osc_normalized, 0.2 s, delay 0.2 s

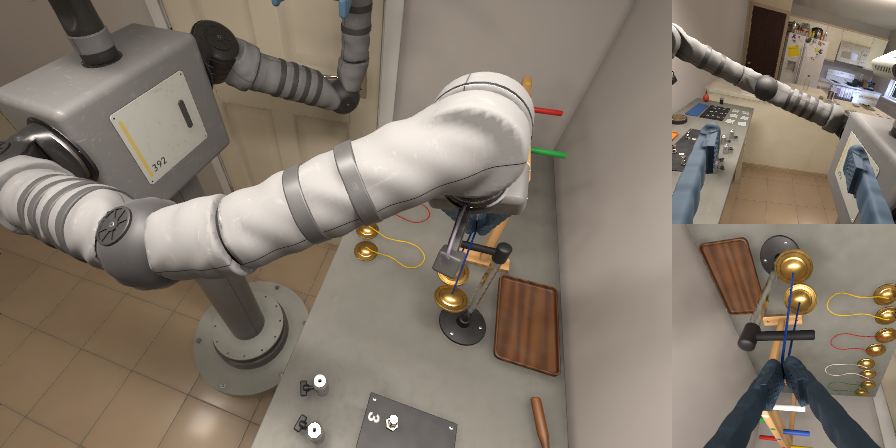R 713 -1 1179, 15 47 -87, -97 -9 -21, 2. L 318 246 1351, 3 -100 -7, -100 -4 5, 124. Camera 685 -374 1572, -31 56 -77, 90 44 -4

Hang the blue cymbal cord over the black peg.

[0.003, 0.001, -0.029, 0.000, 0.000, 0.000, 1.00, 0.000, 0.000, 0.000, 0.000, 0.000, 0.000, -1.00]
